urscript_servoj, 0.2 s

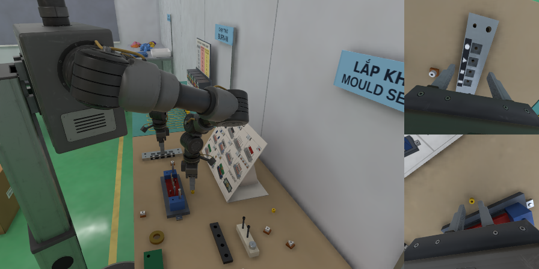R joints 70 5 -120 90 -58 -19 31, 406 -71 47, 0 0 -100, -60 -80 0, 30. L joints 69 35 -115 94 -54 -19 124, 440 277 49, 0 0 -100, 37 93 0, 74. Torso joints 913. Base. Camera -54 -774 728, 52 72 -46, 81 -59 0
servoj([1.2277, 0.0958, -2.0970, 1.5626, -1.0115, -0.3344, 0.5362]) # right
rq_move(186) # right
servoj([1.2063, 0.6161, -1.9999, 1.6398, -0.9405, -0.3383, 2.1714]) # left
rq_move(84) # left
set_torso([0.913])
set_base([0.000, 0.000, 0.0000])

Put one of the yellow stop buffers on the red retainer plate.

servoj([1.1975, 0.0903, -2.1095, 1.5128, -0.9823, -0.3370, 0.4965]) # right
set_base([0.000, 0.000, 0.0001])
